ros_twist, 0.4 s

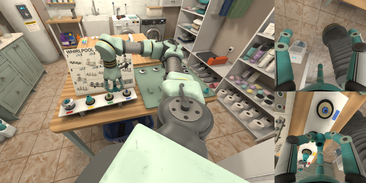R 399 -386 135, 0 0 -100, -67 74 1, 27, tips 0 -22 146, 18 10 146, -19 11 146. L 484 88 260, 0 0 -100, 0 -100 0, 142, tips 0 82 147, 71 -41 147, -71 -41 147. Base. Head -59 45. Camera 68 -72 554, 36 -61 -71, -86 -51 0

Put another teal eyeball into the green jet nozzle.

right_twist: {linear: {x: 0.052, y: 0.035, z: -0.014}, angular: {x: -0.01, y: 0.01, z: 0.00}}
right_gripper: {position: 0.012}
right_thumb: {thumb_x: 0.000, thumb_y: 0.000, thumb_z: 0.000}
right_index: {index_x: 0.000, index_y: 0.000, index_z: 0.000}
right_middle: {middle_x: 0.000, middle_y: 0.000, middle_z: 0.000}
left_twist: {linear: {x: 0.000, y: 0.000, z: 0.000}, angular: {x: 0.00, y: 0.00, z: 0.00}}
left_gripper: {position: 0.142}
left_thumb: {thumb_x: 0.000, thumb_y: 0.000, thumb_z: 0.000}
left_index: {index_x: 0.000, index_y: 0.000, index_z: 0.000}
left_middle: {middle_x: 0.000, middle_y: 0.000, middle_z: 0.000}
cmd_vel: {linear: {x: 0.000, y: 0.000}, angular: {z: 0.000}}
head: {pan: 0.00, tilt: 0.00}
